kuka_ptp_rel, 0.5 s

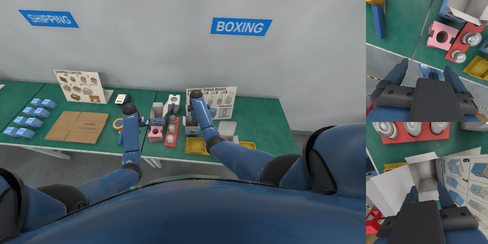R joints -8 25 74 0 -98 -75, 582 -146 219, 0 0 -100, 99 -12 0, 52. L joints 1 12 95 0 -108 -1, 507 224 237, 0 0 -100, 0 -100 0, 94. Torso joints 831. Base. Camera 96 -8 990, 50 -6 -87, -12 -99 0

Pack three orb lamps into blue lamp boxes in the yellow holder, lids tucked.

R: PTP_REL {A1 0.26, A2 0.54, A3 -10.58, A4 0.00, A5 10.04, A6 -0.26}
